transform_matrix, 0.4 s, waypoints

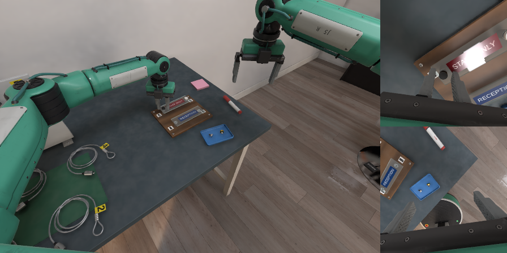R 674 -162 1050, 0 0 -100, 0 -100 0, 110. L 740 173 850, -1 0 -100, -7 -100 0, 30. Camera 136 6 1379, 68 5 -73, 8 -100 0
right matrix: 1.000 -0.001 -0.002 0.674 -0.001 -1.000 -0.001 -0.162 -0.002 0.001 -1.000 1.050; gripper: 0.110
left matrix: 0.998 -0.065 -0.005 0.740 -0.065 -0.998 0.002 0.173 -0.005 -0.001 -1.000 0.850; gripper: 0.030

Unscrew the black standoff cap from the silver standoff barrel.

right matrix: 1.000 -0.001 -0.001 0.674 -0.001 -1.000 -0.001 -0.162 -0.001 0.001 -1.000 1.049
left matrix: 0.890 -0.455 -0.004 0.740 -0.455 -0.890 0.006 0.174 -0.006 -0.003 -1.000 0.849; gripper: 0.000
